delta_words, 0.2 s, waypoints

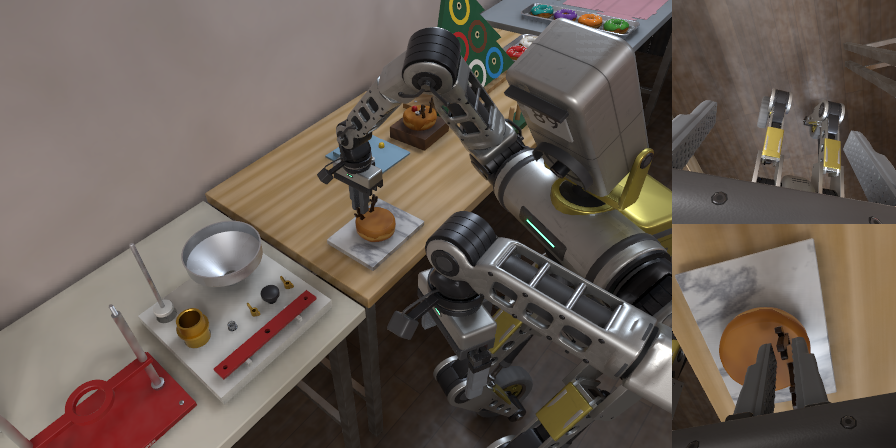R -17 813 946, 0 100 0, -73 0 69, 15. L 100 627 408, 0 100 0, -35 0 94, 110. Base. Camera 909, -6 67 74, 100 9 0

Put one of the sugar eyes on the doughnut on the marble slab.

R right 4 up 64 away 30 open 23 L right 0 B500500500
